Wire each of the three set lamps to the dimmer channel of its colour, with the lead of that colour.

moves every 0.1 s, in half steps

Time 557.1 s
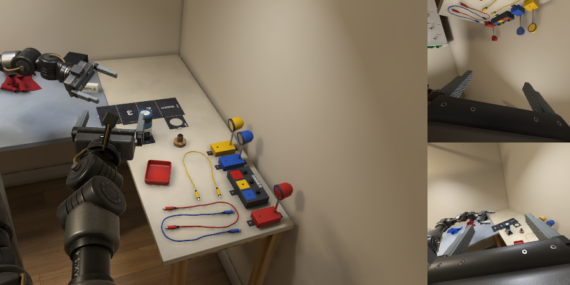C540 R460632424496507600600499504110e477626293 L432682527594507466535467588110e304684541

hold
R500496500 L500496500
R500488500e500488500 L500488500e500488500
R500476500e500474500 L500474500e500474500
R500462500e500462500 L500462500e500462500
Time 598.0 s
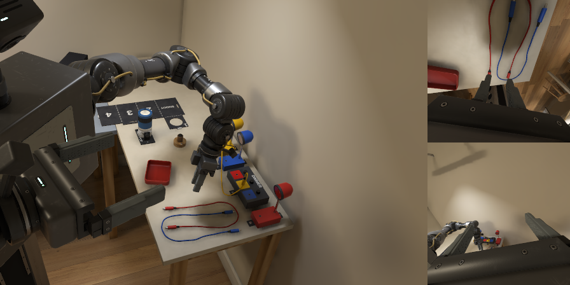C540 R484588340576507564564498423110e392582245 L511729466473594479513482403033e492652526

L454526500510500547500e560488461
L456528502512500545500e558496455
L462532504512498543500e558502449
L468536505512498539500e553514446
L476536503511500529500e540518454
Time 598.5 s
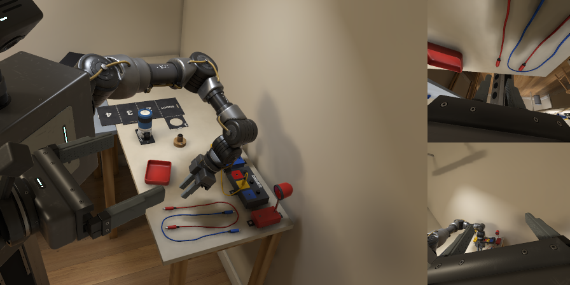C540 R484588340576507564564499423110e392582245 L502737466441579486519497402033e506651515

L484526501507500516500e525512469
L492514500e513502487
L496506500500500502500
L498502500
hold
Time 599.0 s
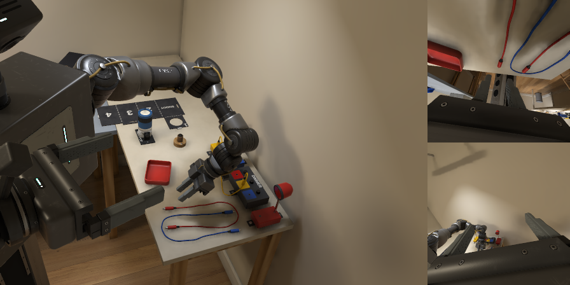C540 R484588340576507564564499423110e392582245 L500740466437576488519500402033e510653511

hold
hold
hold
L496506500
L490516498
L480534495e504506492
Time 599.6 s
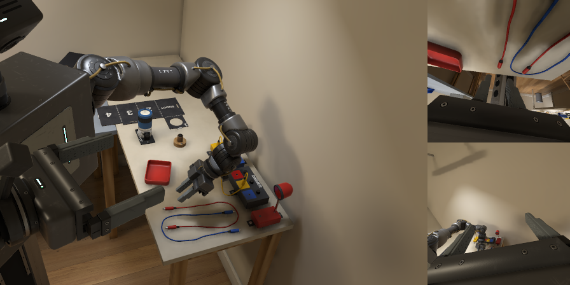C540 R484588340576507564564499423110e392582245 L499741466437577488519500402033e510654511

L472548495e509504488
L470552495e507510488
L472550495
L480540497
L490530500
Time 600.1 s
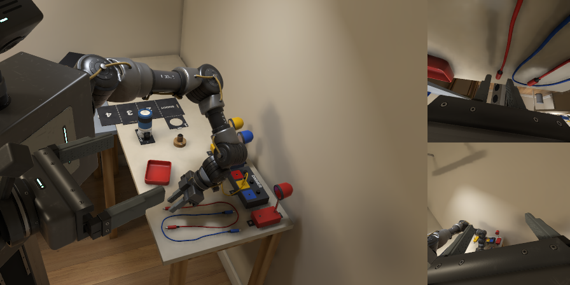C540 R484588339576507564564499423110e392582245 L493753464437576488519500402033e511657508

L496518500
L500512498
hold
L500504500
L500504500500500498467
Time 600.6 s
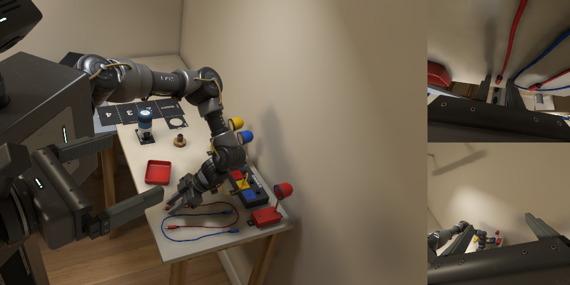C540 R484588339576507564564499423110e392582245 L492756464437576488519500402033e511659507

hold
L500504500500500500500
hold
hold
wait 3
L498500500
